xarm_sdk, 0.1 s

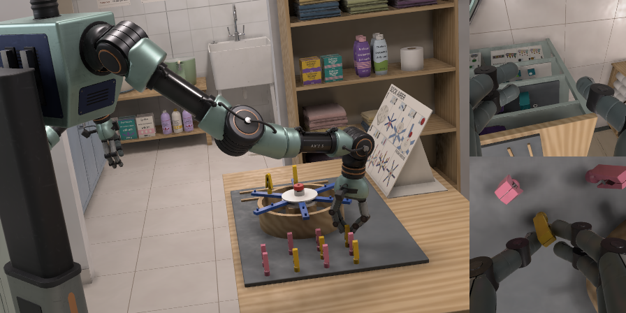R 447 -566 66, -4 15 -99, -11 98 15, 9, tips 0 -14 145, 12 11 147, -12 13 146. L 417 278 175, 25 0 -97, 79 58 20, 54, tips 0 36 145, 12 -35 147, -12 -35 146. Base. Camera -915 -1379 789, 72 62 -30, 62 -78 -12
right.set_servo_cartesian([447.1, -565.6, 66.2, 171.2, -1.2, -173.2])
right.set_gripper_position(57)
right.move_thumb(0.0, -13.5, 145.4)
right.move_index(11.5, 11.4, 147.1)
right.move_middle(-11.5, 12.8, 146.3)
left.set_servo_cartesian([417.4, 277.7, 174.8, 168.3, 8.4, 124.3])
left.set_gripper_position(367)
left.move_thumb(0.0, 36.2, 145.0)
left.move_index(11.5, -35.2, 146.5)
left.move_middle(-11.5, -35.4, 146.3)
base.move(0.0, 0.0, 0.0)

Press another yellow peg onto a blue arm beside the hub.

right.set_servo_cartesian([447.4, -565.4, 65.8, 171.2, -1.2, -173.2])
right.set_gripper_position(43)
right.move_thumb(0.0, -14.5, 145.4)
right.move_index(11.5, 11.4, 146.1)
right.move_middle(-11.5, 8.8, 146.3)
left.set_servo_cartesian([417.8, 277.6, 174.7, 168.3, 8.4, 124.3])
left.set_gripper_position(369)
left.move_thumb(0.0, 36.0, 145.1)
left.move_index(11.5, -35.6, 146.2)
left.move_middle(-11.5, -35.8, 145.9)
base.move(0.1, -0.1, 0.0)
